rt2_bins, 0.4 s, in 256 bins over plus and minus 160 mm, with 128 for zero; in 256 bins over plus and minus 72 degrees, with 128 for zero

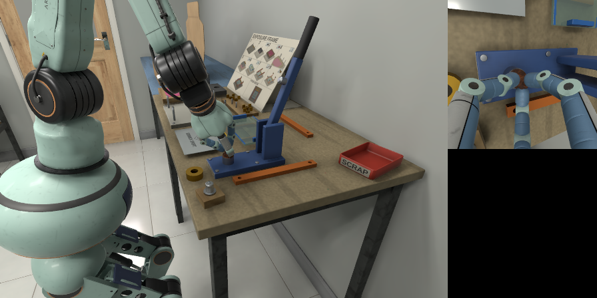R 309 -127 66, 42 27 -87, 82 -51 24, 9, tips 0 -12 145, 10 6 145, -11 6 146. Base. Camera 117 -672 374, 28 83 -48, 94 -33 -3

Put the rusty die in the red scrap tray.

0 128 128 133 128 128 128 219 128 131 126 126 127 126 131 126 124 128 128 128
